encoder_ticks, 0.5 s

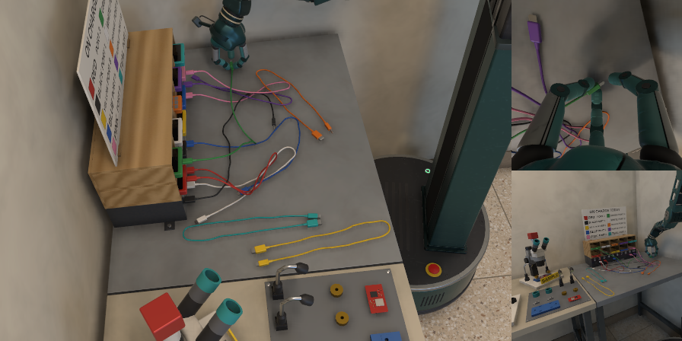R joints 15 23 56 32 -57 108, 543 -95 24, 3 -14 -99, -75 -66 7, 20, tips 0 -13 154, 26 15 153, -10 6 153. Torso joints 766. Base. Camera 245 1081 1058, 13 -61 -78, -99 -14 -6
2222,2314,2684,2409,1400,3278,20,0,-13,154,26,15,153,-10,6,153,766,0,0,2048

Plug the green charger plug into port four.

2121,2252,2806,2296,1434,3525,4,0,-8,152,26,15,153,-7,5,151,766,0,0,2048
